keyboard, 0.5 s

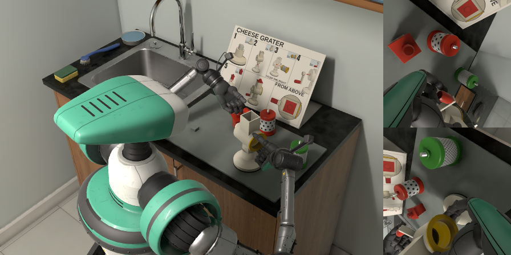R 183 1064 1201, -55 -1 84, 28 94 19, 67, tips 15 7 124, 23 88 125, 7 89 125, -10 43 56, -22 42 51. L 154 1018 1347, 54 0 -84, -33 -92 -21, 40, tips 15 -9 124, 15 -85 125, 6 -43 74, -10 -40 66, -22 -39 59. Base. Camera 1201, -3 63 77, 100 4 0

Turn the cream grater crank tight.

R> x15 L> a77 r42 s49 x1
